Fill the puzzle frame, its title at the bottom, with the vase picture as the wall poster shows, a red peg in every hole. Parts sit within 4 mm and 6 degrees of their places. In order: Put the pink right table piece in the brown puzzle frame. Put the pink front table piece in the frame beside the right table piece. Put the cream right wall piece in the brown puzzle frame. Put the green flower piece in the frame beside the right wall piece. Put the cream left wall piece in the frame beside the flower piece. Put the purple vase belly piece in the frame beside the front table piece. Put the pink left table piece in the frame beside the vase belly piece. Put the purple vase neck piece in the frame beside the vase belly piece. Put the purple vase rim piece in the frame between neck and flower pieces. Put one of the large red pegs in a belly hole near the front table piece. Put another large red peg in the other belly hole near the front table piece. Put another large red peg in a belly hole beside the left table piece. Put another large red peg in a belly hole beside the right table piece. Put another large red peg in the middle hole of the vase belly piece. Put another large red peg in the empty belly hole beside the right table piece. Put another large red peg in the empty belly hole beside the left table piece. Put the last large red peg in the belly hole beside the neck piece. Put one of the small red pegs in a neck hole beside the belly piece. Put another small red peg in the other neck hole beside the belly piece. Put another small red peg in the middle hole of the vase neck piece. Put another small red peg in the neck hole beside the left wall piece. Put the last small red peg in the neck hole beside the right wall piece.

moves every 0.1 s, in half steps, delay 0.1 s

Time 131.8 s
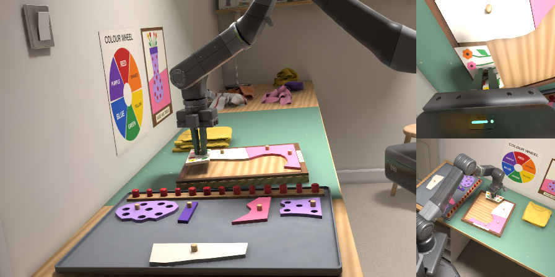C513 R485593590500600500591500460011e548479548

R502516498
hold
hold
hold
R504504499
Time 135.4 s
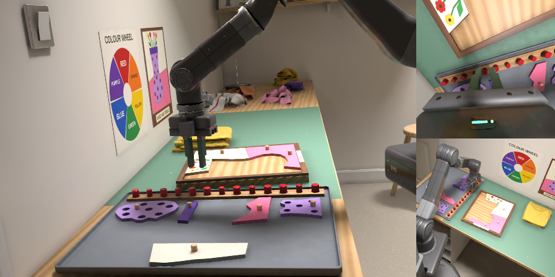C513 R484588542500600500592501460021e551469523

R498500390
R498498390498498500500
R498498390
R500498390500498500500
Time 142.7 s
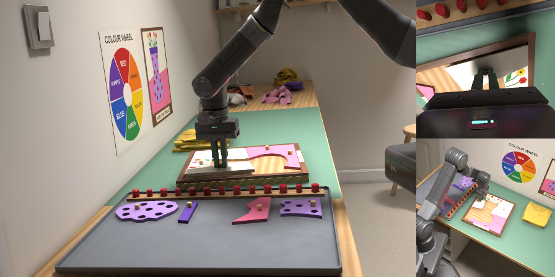C513 R499597568501600500404500528011e553469537

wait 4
R504496497
hold
R502498498
hold
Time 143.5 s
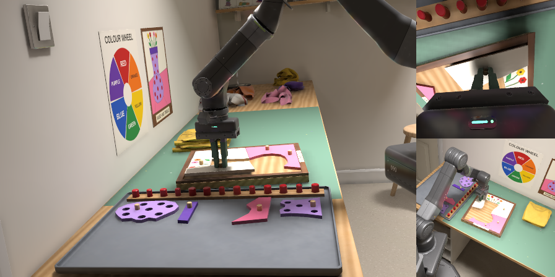C513 R499597568500600500404500528011e553469537

R502498498
R502500498
R502506498
R502512500
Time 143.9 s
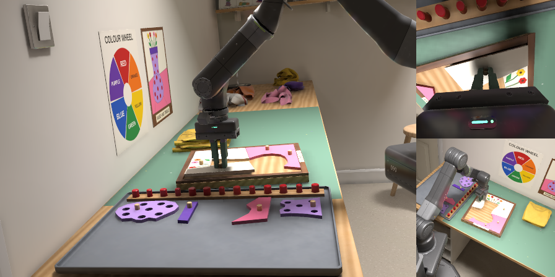C513 R499597567500600500404500528011e553469537

R502512500
R500510498
R495504497
R493500497
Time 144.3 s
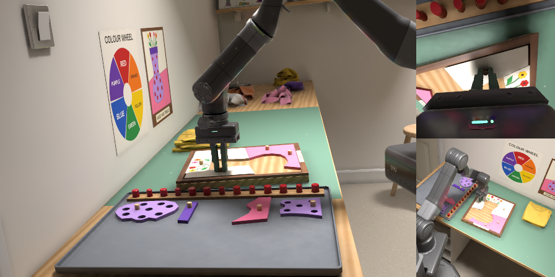C513 R499600567500600500404500528011e551471537

R495498497
R497498496
hold
hold
R500498498500500500510
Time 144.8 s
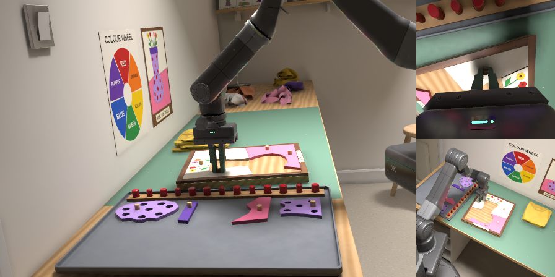C513 R497600567501600500404501528011e551472537

hold
hold
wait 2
R504498499
R504496499
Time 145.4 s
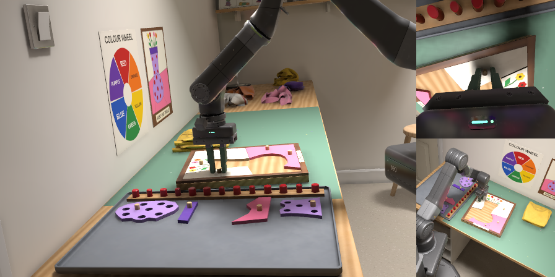C513 R497600567501600500404501528021e550472537

R502490500
R502480500
R502466498
R492456489
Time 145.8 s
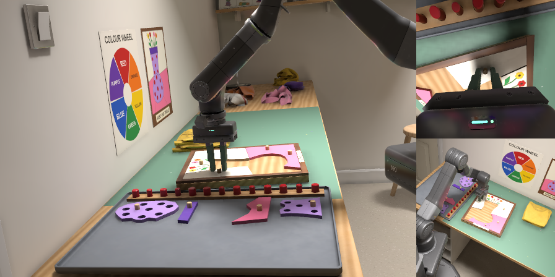C513 R497598567501600500404501528021e551471536

R475448474
R453458456
R435478440
R425494431
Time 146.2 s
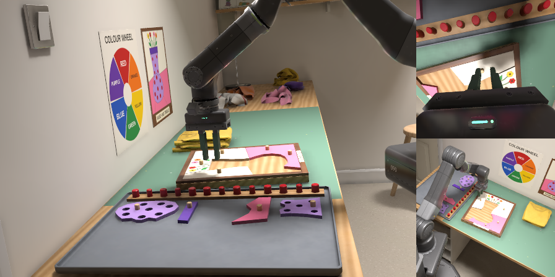C513 R492589562501600500404500528021e553468532

R422498428
R423498430
R423498430
R423498430
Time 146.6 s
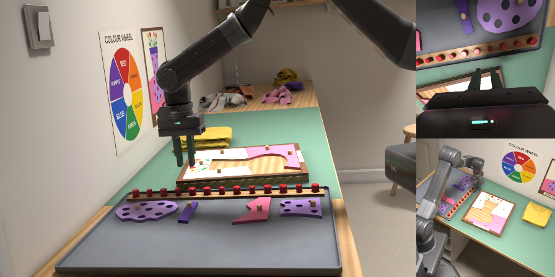C513 R475588547501600501404501528021e546475524

R422498428
R423504430
R425512431
R438522443
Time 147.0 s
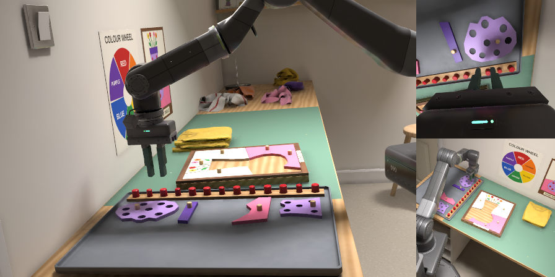C513 R458588532501600501404501528021e538486516

R455532460
R475534478498500502500
R492532489
R500522498
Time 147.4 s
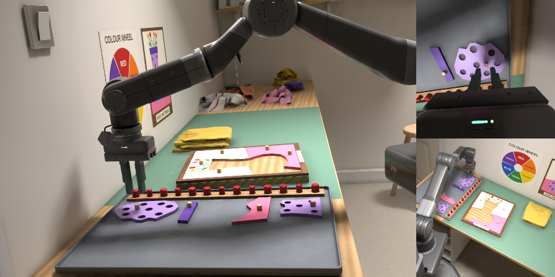C513 R447595523501600500404501528021e532500511

hold
hold
hold
hold
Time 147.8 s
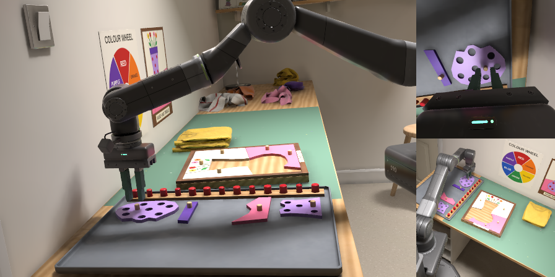C513 R447598522500600500404500528021e531501511

R502514500
R502530500
R502530500
R502518500
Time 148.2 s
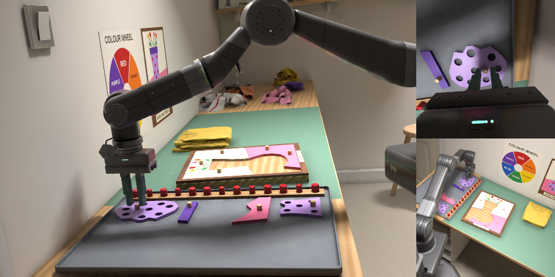C513 R447602522500600500404500528021e530503511

R502506500
hold
R502498500500500500485
hold
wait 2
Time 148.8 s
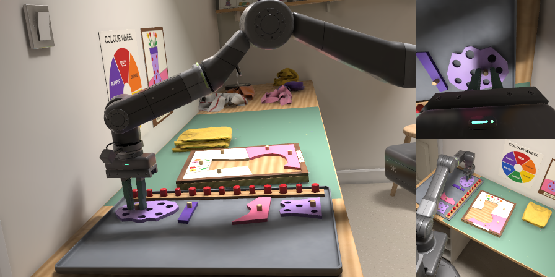C513 R447604522500600500404500528021e530505511

hold
hold
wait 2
R502492500
R502482500
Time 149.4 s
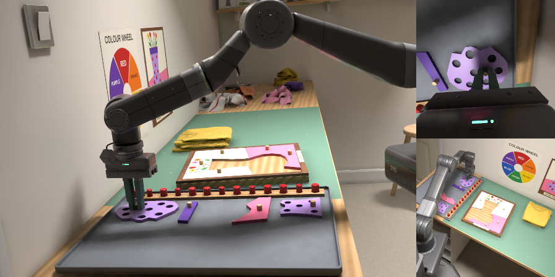C513 R447604522500600500404500528011e530505511

R502468500
R505454503500502500500
R522440516500510500500
R543432532500520500500
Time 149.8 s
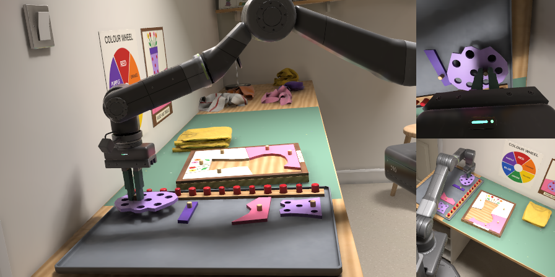C513 R448596523500600500404500529011e531501511

R567446550500532500500
R584470561500540500500
R591488567500544498500
R591496569500546498500
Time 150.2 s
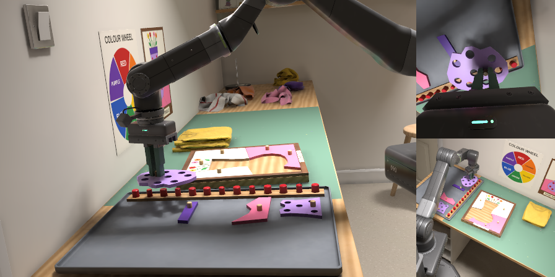C513 R463587534500600500415500552011e540483516

R591498569500546498500
R593498569502544500500
R593498569502544500500
R591498569500546500500
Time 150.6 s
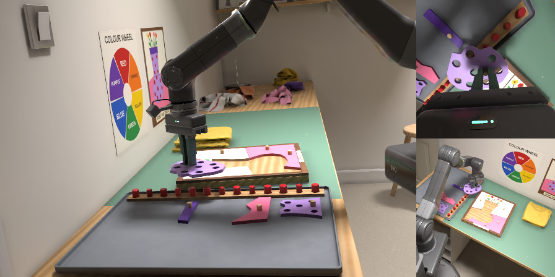C513 R482587549500600500437500578011e549471524

R591498569500546498500
R591498569500544498500
R591498569500544500500
R593498569502544500500
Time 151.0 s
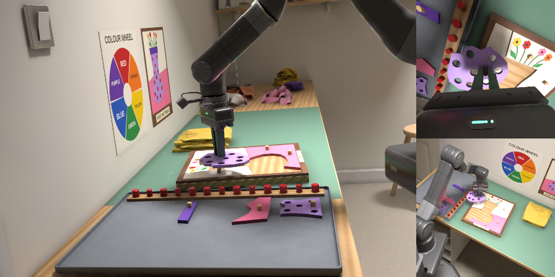C513 R501587565500600499467501594011e558463533

R593498567502544498500
R591498567500544498500
R591500567500546500500
R588506564500544500500
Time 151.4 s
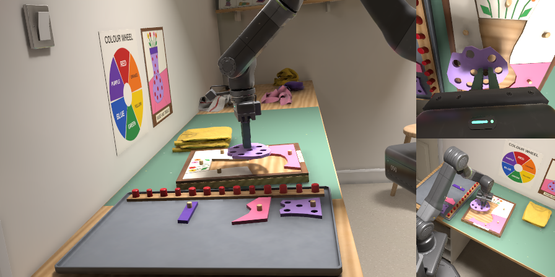C513 R521587580500600499500501600011e566458542

R567522548502532500500
R541538531502518500500
R519540513502508500500
R507532503
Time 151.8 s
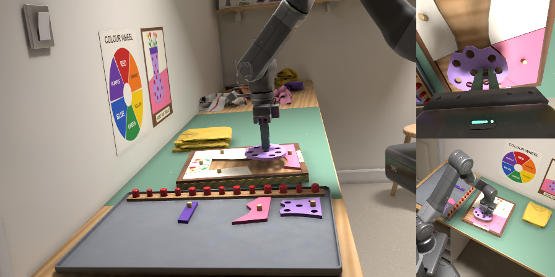C513 R533593590500600500521500598011e570458550

R502516498500500500500
R502504498
hold
hold
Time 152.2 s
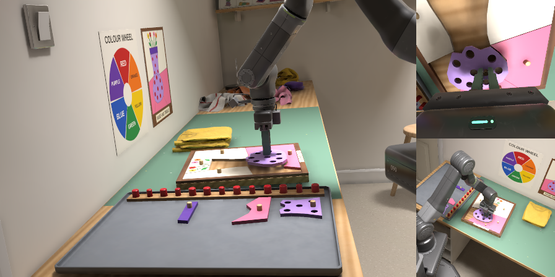C513 R533597590500600500521500598011e568461552

R500500500
R500502500
hold
hold
hold
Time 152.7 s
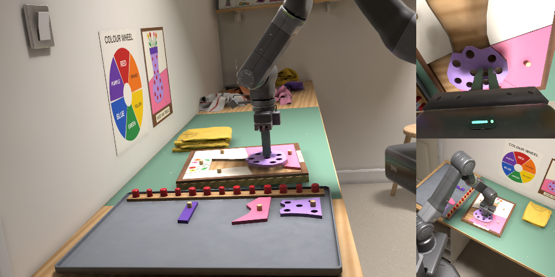C513 R533597590500600500521500598011e567461552

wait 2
R502508498
R502516498
R502512500500498500500
R502504502500496500500
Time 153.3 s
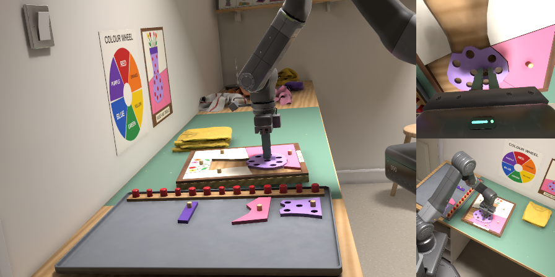C513 R533600590500600500521500598011e566462553

hold
R502498500
R502498500
hold
R502498500500500500510
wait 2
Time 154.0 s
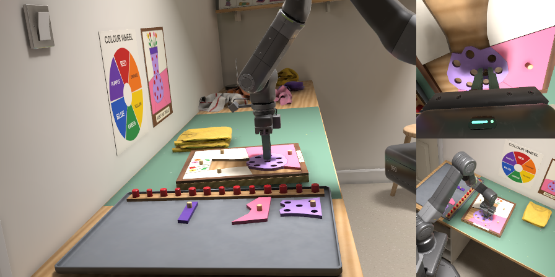C513 R533600590500600500519500598011e566463553

hold
hold
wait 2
R502492498
R502482498
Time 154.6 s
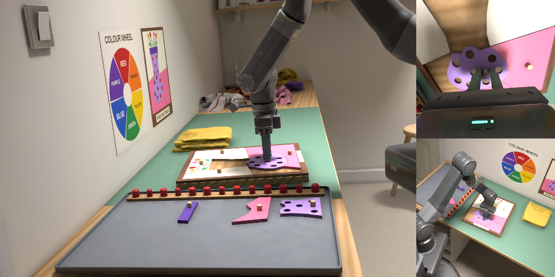C513 R533600590500600500519500598021e566463553

R502468498
R501456494
R495452464500496500500
R490454431500490500500
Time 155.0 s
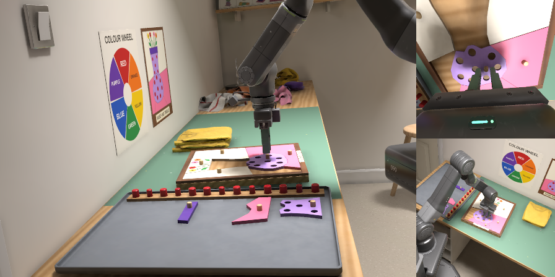C513 R533594590500600500519500598021e569459551

R485472405500488500500
R482490391500486500500
R480498388500486500500
R479498386500486500500
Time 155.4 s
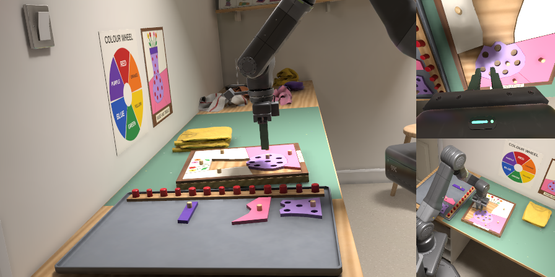C513 R530588571501600500511500599021e571453539

R481498385498486500500
R481500385498484500500
R482500387498484502500
R482498387498486500500
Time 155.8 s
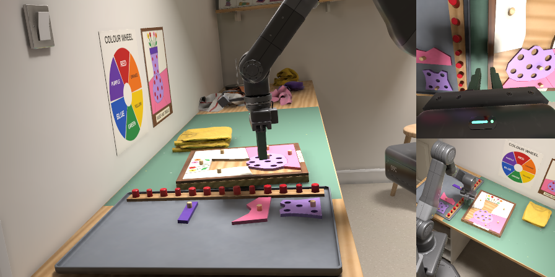C513 R525588547501600500500500600021e570452524

R482498387498486500500
R482500387500486500500
R482504387500486500500
R482510391498486500500
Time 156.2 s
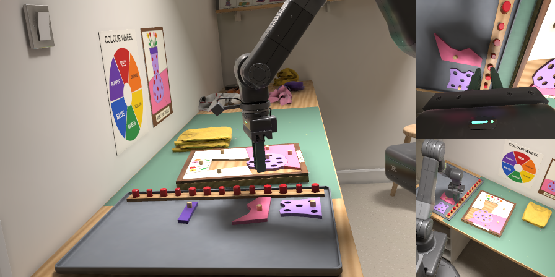C513 R521588523500600500489500599021e570452511

R485524415498488500500
R491538443498492500500
R495540473
R498532490
